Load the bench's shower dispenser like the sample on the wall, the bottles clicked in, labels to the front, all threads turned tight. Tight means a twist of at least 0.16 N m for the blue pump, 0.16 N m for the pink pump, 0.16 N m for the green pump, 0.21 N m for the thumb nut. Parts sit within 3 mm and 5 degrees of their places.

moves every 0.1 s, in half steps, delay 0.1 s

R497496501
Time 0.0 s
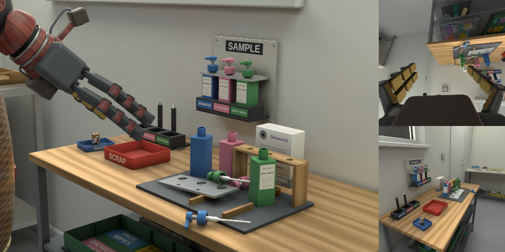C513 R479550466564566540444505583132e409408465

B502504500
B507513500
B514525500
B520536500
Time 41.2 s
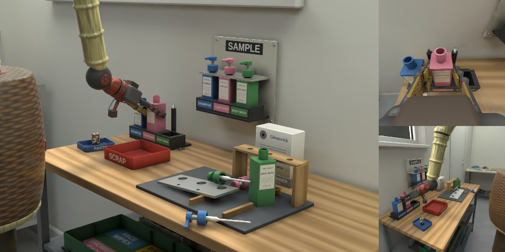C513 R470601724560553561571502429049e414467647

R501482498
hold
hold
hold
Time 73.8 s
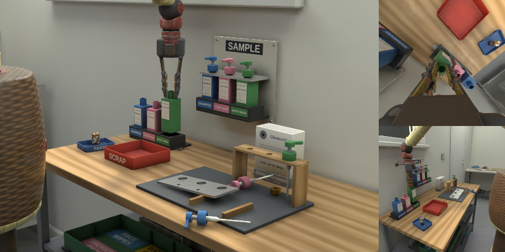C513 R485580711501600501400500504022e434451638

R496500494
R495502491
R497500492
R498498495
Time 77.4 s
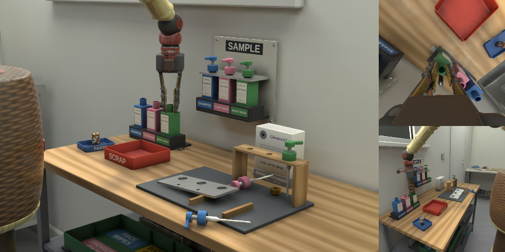C513 R484592710500600500400500505022e436461641

R497492497
R497486497
R497484497
R497482497
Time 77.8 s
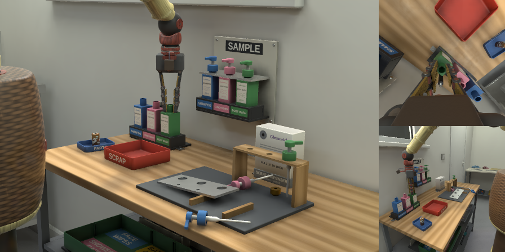C513 R484592710500600500400500505022e436459641

hold
hold
R496492494
hold
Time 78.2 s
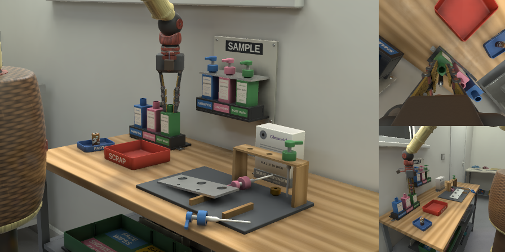C513 R484592710501600500400500505022e436457641

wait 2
R496492494500500500514
R498488495
R497484497
hold
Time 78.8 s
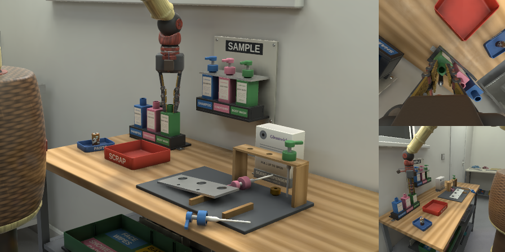C513 R484592710501600501400501505022e436457640

hold
hold
hold
hold
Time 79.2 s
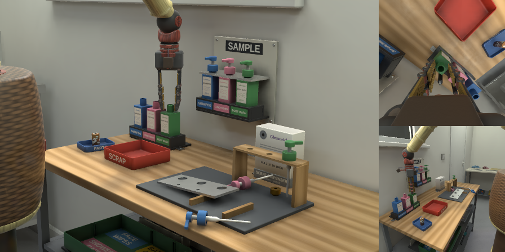C513 R484590710501600501400501505036e435457640

hold
hold
hold
hold
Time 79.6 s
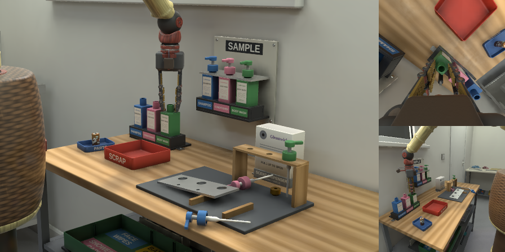C513 R484591710501600501400501505036e436457640

R500474489
R502456479500498500510
R509460447500490500500
R512484414497484501519
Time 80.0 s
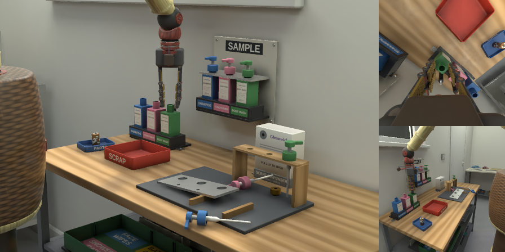C513 R485585707501600501400501503036e435450637

R517500397497480501500
R519506397498480499528
R519510397496480498500
R519508397496478500525
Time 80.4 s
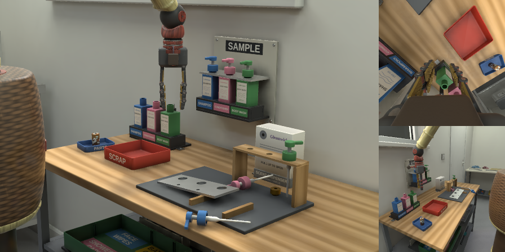C513 R488586688501600500400501490050e439444630

R519508397496478500500
R519510397496480498517
R519510395496480498500
R519510397496478498516
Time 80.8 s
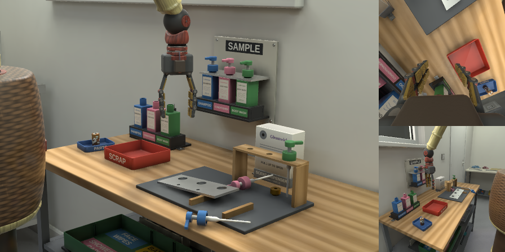C513 R493589664502600498404501473081e445438618

R519510397496478498500
R519512397496480498515
R520510398496480498500
R519508397496480498509
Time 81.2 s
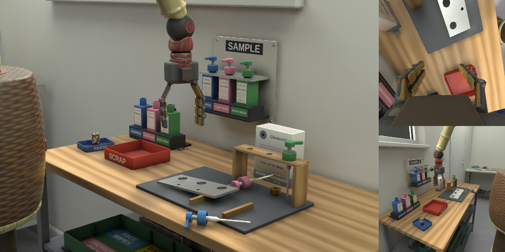C513 R497592644503600496409501459100e448436610

R517508395496480498500
R517508395498480499505
R517508397496480498500
R519508397497480497500
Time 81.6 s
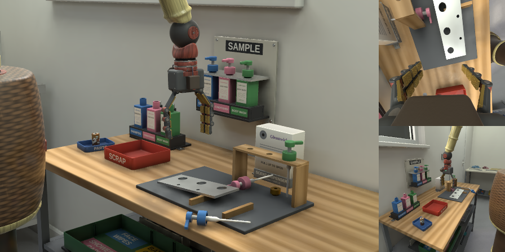C513 R502595622504600496416501445110e454435599

R517510401497480497500
R514516408496482498500
R511524437496488498500
R506530466
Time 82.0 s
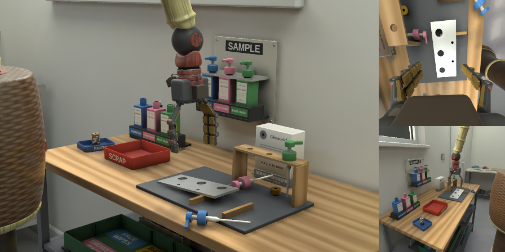C513 R506598601507600495426502433110e459435587

R501520487
hold
hold
hold
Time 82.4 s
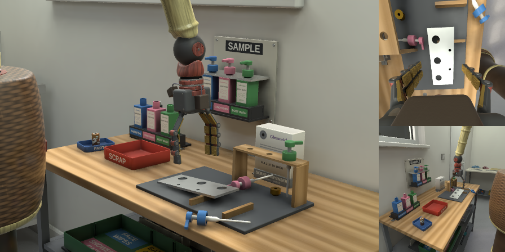C513 R507603596507600494427501432110e462438585

hold
hold
R502498501
R501498503
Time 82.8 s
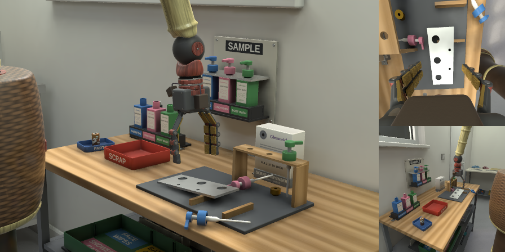C513 R507602596507600494427501432110e462438585

hold
hold
hold
R498518495
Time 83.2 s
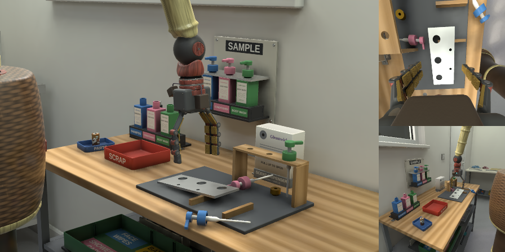C513 R507602597507600494427501432110e462438586

R498540490500498500500
R500556489
R505556493501500498493
R498550495
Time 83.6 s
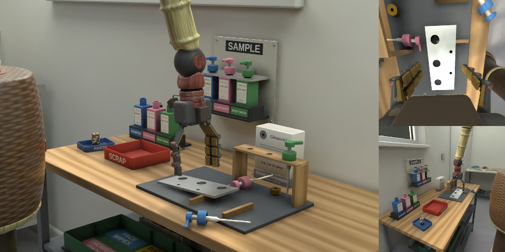C513 R508614595507600494427501431110e467448586

R497534497500500500488
R499518497
R499508497
R498502499
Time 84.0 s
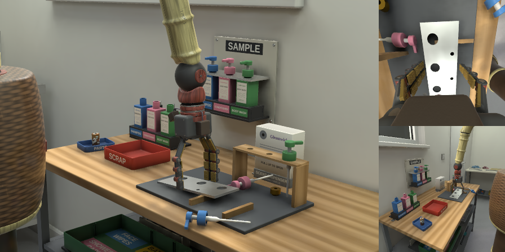C513 R508620595507600494427500431098e469453586

R498498499
hold
R498496499501500498481
hold
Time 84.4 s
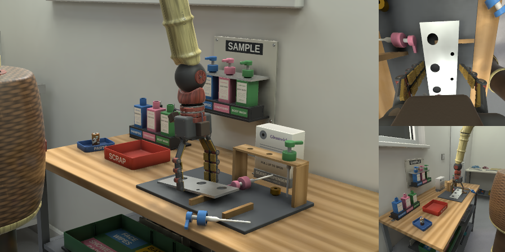C513 R508620595507600494427501431098e469453586

R498496499500500500500
hold
R498498499
hold
